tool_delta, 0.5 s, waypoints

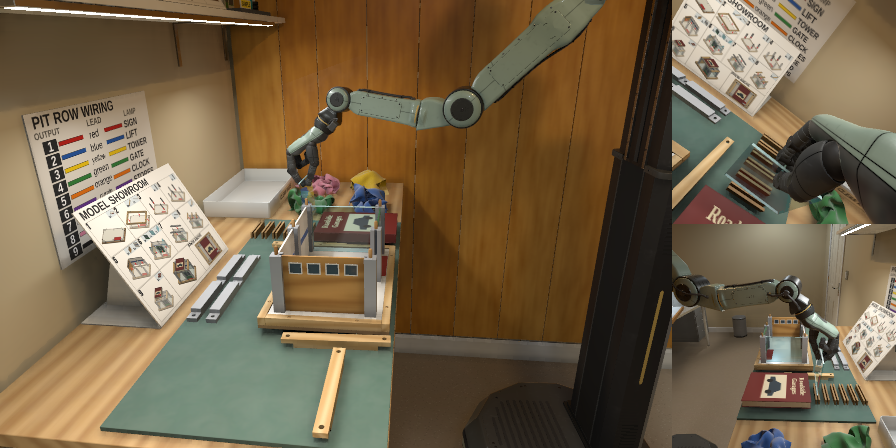R -104 398 1414, 5 100 -1, -99 5 15, 0, tips 20 48 148, 30 66 150, 8 65 150, -14 52 67. Base. Camera 581, -1 36 93, 100 3 0

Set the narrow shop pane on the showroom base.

R500495420500500500501t503523490i498488495m499488494r500500500 B500500500
